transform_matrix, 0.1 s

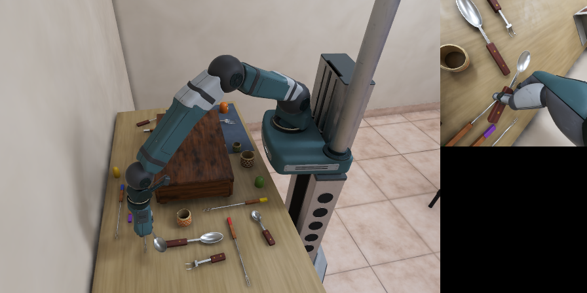R 583 312 61, 35 -47 -81, -17 82 -55, 0, tips 51 39 121, 20 49 121, 5 40 64. Base. Camera 350 882 842, -3 -78 -63, -100 4 0
matrix: -0.922 -0.170 0.347 0.583 -0.328 0.818 -0.472 0.312 -0.204 -0.549 -0.811 0.061; gripper: 0.000; thumb: 0.051 0.039 0.121; index: 0.020 0.049 0.121; middle: 0.005 0.040 0.064
base: 0.000 0.000 0.000

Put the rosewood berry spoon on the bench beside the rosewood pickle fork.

matrix: -0.902 -0.208 0.379 0.554 -0.372 0.818 -0.439 0.367 -0.218 -0.537 -0.815 0.061; thumb: 0.045 0.045 0.121; index: 0.020 0.045 0.119; middle: 0.005 0.040 0.065
